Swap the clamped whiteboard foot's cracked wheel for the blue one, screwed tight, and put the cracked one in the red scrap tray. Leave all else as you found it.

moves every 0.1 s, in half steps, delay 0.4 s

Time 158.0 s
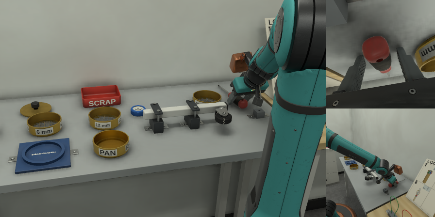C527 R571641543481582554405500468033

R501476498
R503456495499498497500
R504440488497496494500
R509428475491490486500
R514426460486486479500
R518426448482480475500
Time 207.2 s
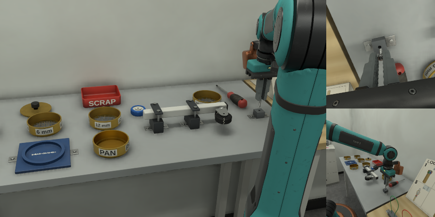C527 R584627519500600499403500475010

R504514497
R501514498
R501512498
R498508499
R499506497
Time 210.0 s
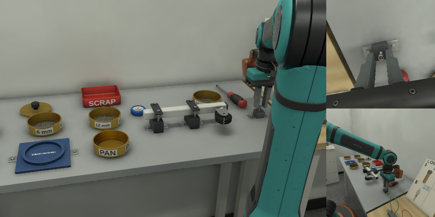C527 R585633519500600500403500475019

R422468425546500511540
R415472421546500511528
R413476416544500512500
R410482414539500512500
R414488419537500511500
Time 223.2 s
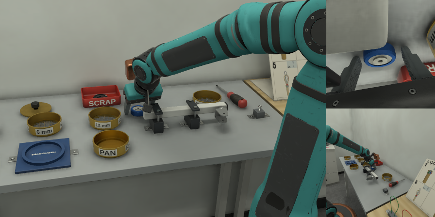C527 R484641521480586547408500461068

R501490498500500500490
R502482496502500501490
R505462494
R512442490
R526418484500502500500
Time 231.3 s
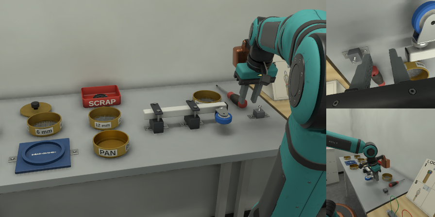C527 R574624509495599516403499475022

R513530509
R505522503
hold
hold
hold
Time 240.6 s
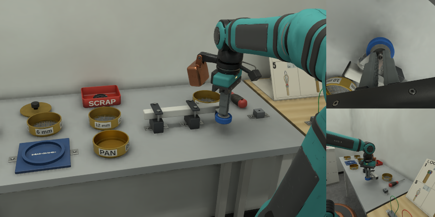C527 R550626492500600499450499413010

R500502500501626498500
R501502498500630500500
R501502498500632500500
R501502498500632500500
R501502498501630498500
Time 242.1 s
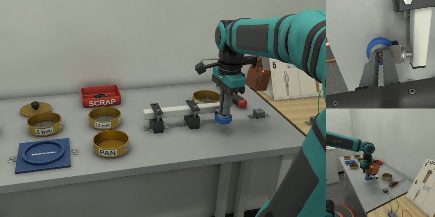C527 R551626492500600501484499599010

R499502497498630499500
R499502497498624499500
R499502497499588502500
R499502497499548502510
R499502497499514502507
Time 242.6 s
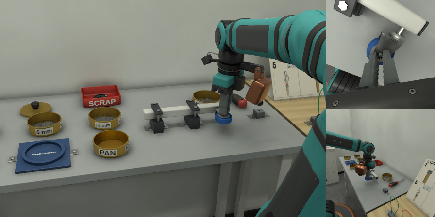C527 R551626492500600501571499570010

hold
R500498500500500500500
R500498500500492500500
R500498500500454500500
R499498497500408500500
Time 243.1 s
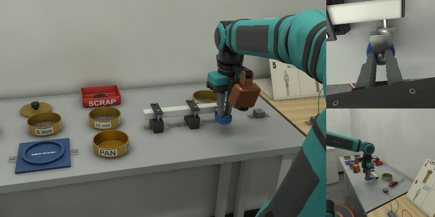C527 R550626492500600500593500538017

R499498497500374500500
R499498497500362500500
R501498498500358500500
R501496498502358501500
R501496498502358501500
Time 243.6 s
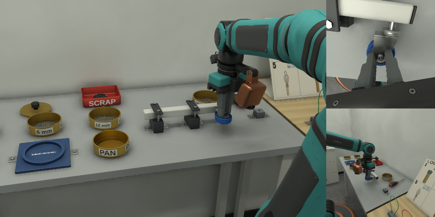C527 R550626492500600500569500572017

R499496497502358501500
R500498500503358499500
R500498500501358498500
R501498498500358500500
R499498497500358500500
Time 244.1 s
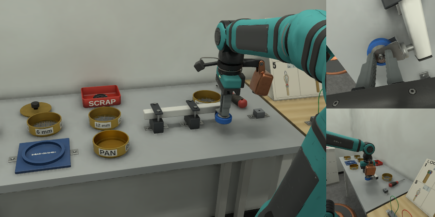C527 R550626492500600500473500596017

R499498497502358501500
R501498498502360501500
R501498498500360500500
R501498498500358500500
R500498500500358500500
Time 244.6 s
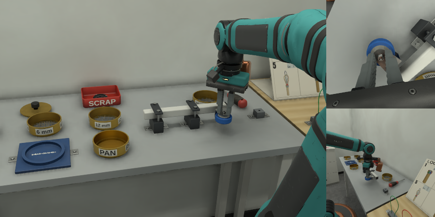C527 R550626492500600500403500524017

R500498500499358502500
R500498500500358500500
R501498498500358500500
R499498497500358500500
R499498497500358500500
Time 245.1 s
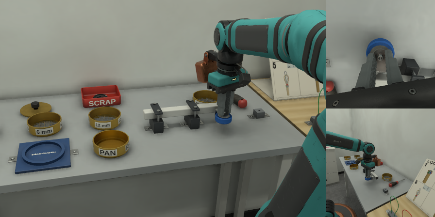C527 R550626492500600500430500428017

R498498499500358500500
R500498500500358500500
R501498498500360500500
R501498498498360499500
R501498498498358499500
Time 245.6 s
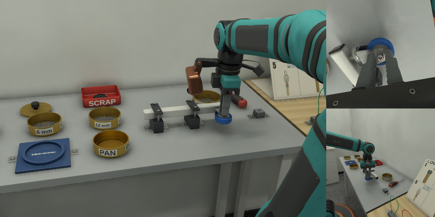C527 R550626492500600501527500404017

R500498500498366499500
R500498500500404500500
R499498497500450500500
R499498497
hold
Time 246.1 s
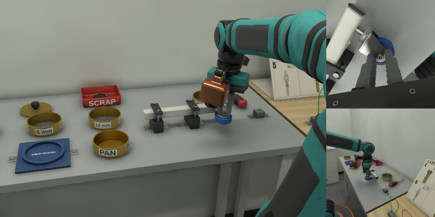C527 R550626492500600500597500475017

hold
R501498498500500500484
hold
hold
hold
R498498499500508500500
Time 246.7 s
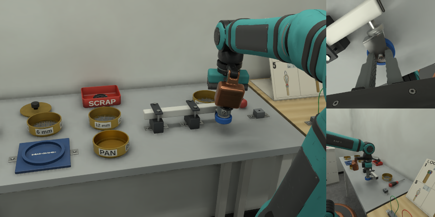C527 R550626492500600500600500496017

R498498499500548500500
R498498499500592500500
R498498499500628500500
R498498499500640500500
R501498498502642501500
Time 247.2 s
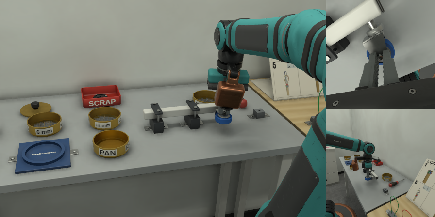C527 R550626492500600500600500490010

R501498498502642501500
R501498498502642501500
R501498498500642500500
R498498499500642500500
R499498497500642500500
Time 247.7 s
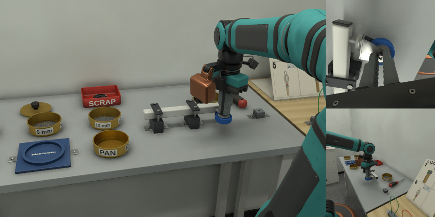C527 R550626492500600500547500412010

R499498497500642500500
R501498498500642500500
R501498498500642500500
R501498498501642498500
R499498497501642498500
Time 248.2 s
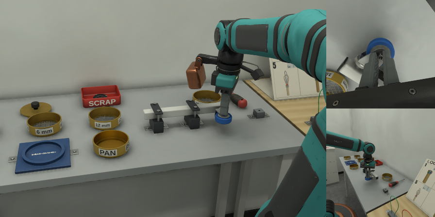C527 R550626492500600500447500415010

R499498497501642498500
R499498497500642500500
R499498497500642500500
R499498497500642500500
R499498497500642500500
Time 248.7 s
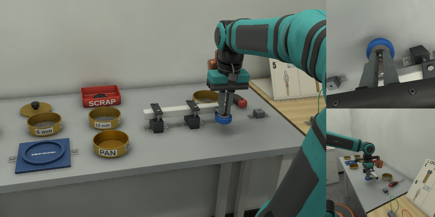C527 R550626492500600500400500503010

R499498497498642499500
R499498497498642499500
R499498497500642500500
R500498500500642500500
R500498500499642502500
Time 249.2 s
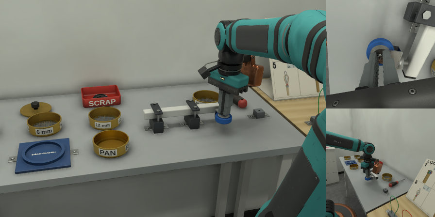C527 R550626492500600500453500588010

R500498500499642502500
R498498499500642500500
R498498499500634500500
R498498499500596500500
R500498500499550502510
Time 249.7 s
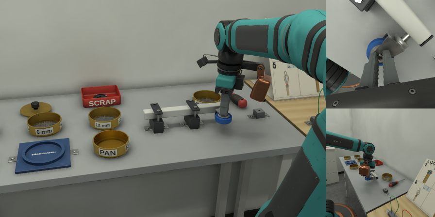C527 R550626492500600500553500585010

R501498498499514502506
R501498498
R499498497
R499498497500492500500
R498498499500454500500
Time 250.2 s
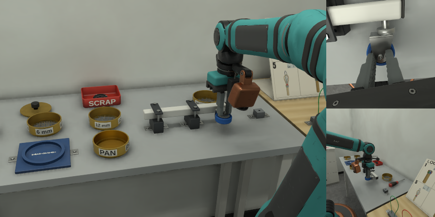C527 R550626492500600500593500537018

R501498498500408500500
R501498498502374501500
R501498498502362501500
R499498497502358501500
R498498499501358498500
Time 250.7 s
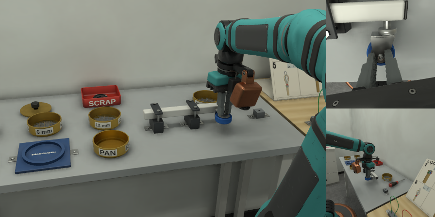C527 R550626492500600499583500556016

R499498497501358498500
R501498498501358498500
R501498498500358500500
R501498498502358501500
R501498498502358501500
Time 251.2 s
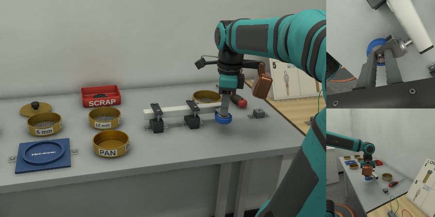C527 R550626492500600500494500600016

R501498498502358501500
R501498498500358500500
R498498499500358500500
R498498499500358500500
R499498497500358500500
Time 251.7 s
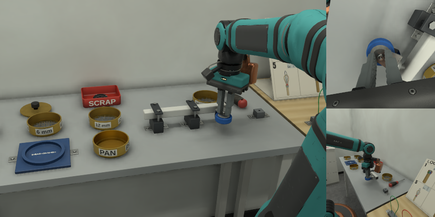C527 R550626492500600500410500545016

R501498498500360500500
R501498498500360500500
R501498498499360502500
R501498498499358502500
R501498498500358500500
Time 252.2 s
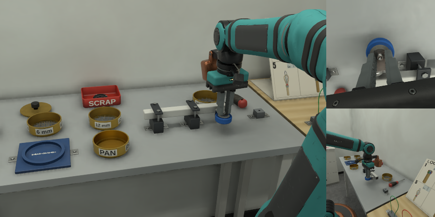C527 R550626492500600500417500445016

R500498500500358500500
R499498497500358500500
R501498498500358500500
R501498498500358500500
R500498500500358500500
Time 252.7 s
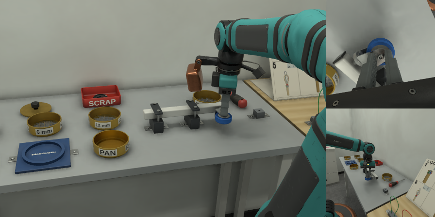C527 R550626492500600500506500400016

R498498499500358500500
R498498499500366500500
R499498497500406500500
R501498498500450500500
hold
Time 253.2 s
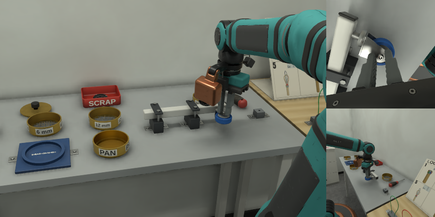C527 R550626492500600500589500455016

hold
hold
R501498498500500500485
hold
hold
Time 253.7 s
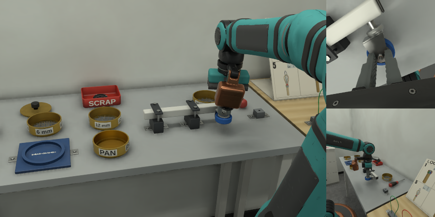C527 R550626492499600500600501496016

hold
R499498497501508498500
R499498497500548500500
R499498497500592500500
R499498497500628500500
R501498498500638500500
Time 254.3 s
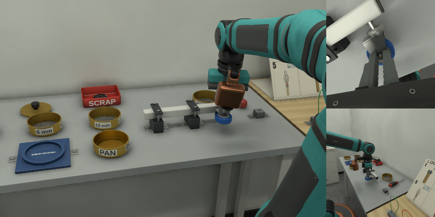C527 R550626492500600500600500495010

R499498497500642500500
R499498497499642502500
R499498497499642502500
R499498497499642502500
R498498499500642500500
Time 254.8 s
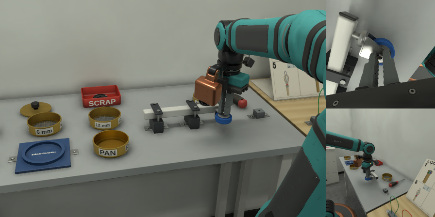C527 R550626492500600500564500423010

R498498499500642500500
R498498499500642500500
R500498500500642500500
R500498500500642500500
R500498500500642500500
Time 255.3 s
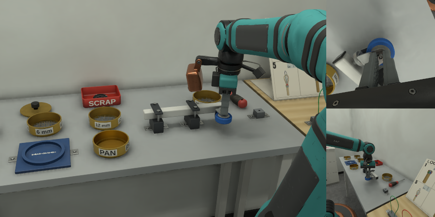C527 R550626492500600500465500406010

R500498500501640498500
R500498500501640498500
R500498500501642498500
R500498500501642498500
R500498500501642498500
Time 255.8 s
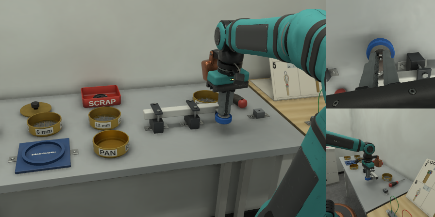C527 R550626492500600499401500483010

R500498500501642498500
R500498500501642498500
R501498498500642500500
R501498498500642500500
R501498498500642500500
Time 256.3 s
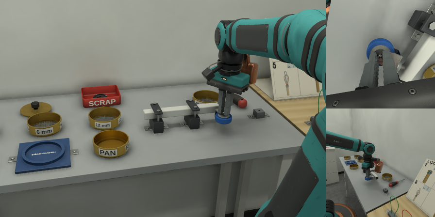C527 R550626492500600500436500577010

R501498498498642499500
R501498498498642499500
R501498498500642500500
R501498498500634500500
R501498498500594500500
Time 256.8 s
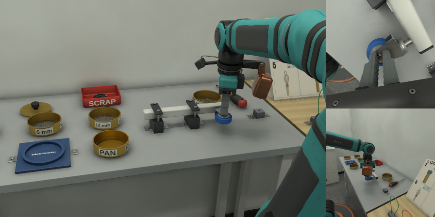C527 R550626492500600500535500594010

R501498498500550500510
R501498498500516500506
hold
hold
R498498499500490500500
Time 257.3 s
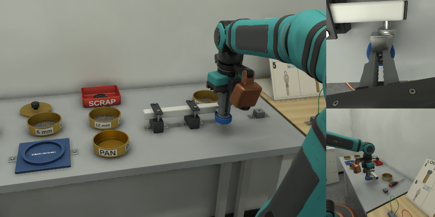C527 R550626492500600500593500538014

R498498499500452500500
R498498499500408500500
R501498498500374500500
R501498498500362500500
R501498498500358500500
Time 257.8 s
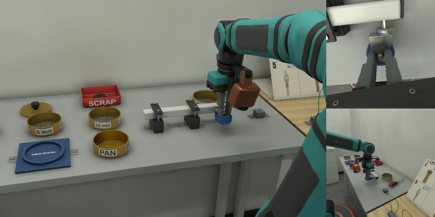C527 R550626492500600500591500542016

R499498497500358500500
R499498497500358500500
R499498497500358500500
R501498498502358501500
R501498498502358501500
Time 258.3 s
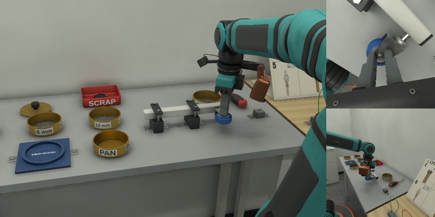C527 R550626492500600500515500599016

R501498498502358501500
R499498497500358500500
R499498497500358500500
R501498498500358500500
R501498498502358501500
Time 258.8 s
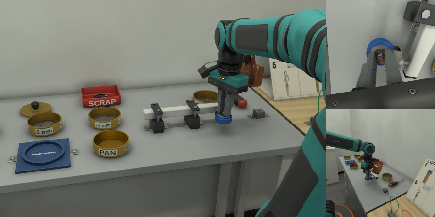C527 R550626492500600500422500563016

R501498498502358501500
R501498498502358501500
R500498500500360500500
R500498500500360500500
R498498499500358500500
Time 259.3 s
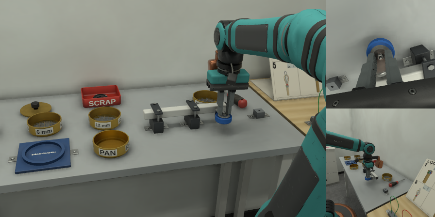C527 R550626492500600500407500464016

R499498497500358500500
R501498498500358500500
R501498498500358500500
R501498498500358500500
R501498498498358499500
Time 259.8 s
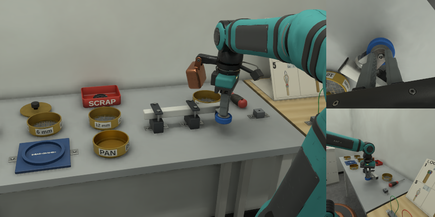C527 R550626492500600500484500401016

R501498498498358499500
R500498500498358499500
R498498499500366500500
R498498499500406500500
R499498497500450500500
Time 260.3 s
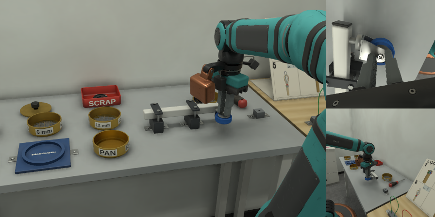C527 R550626492500600500578500437016

hold
hold
hold
R501498498500502500485
hold
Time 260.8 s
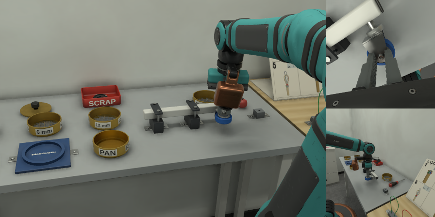C527 R550626492500600500600500495016

hold
hold
R500500500500508500500
R500500500500546500500
R500500500500590500500
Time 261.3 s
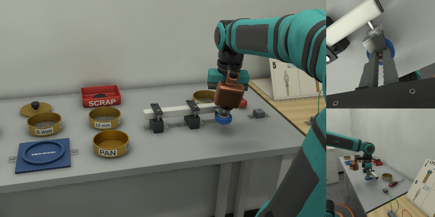C527 R550626492500600500600500495009

R500500500500626500500
R500500500500640500500
R501500498500642500500
R501500498502642501500
R501500498503642499500
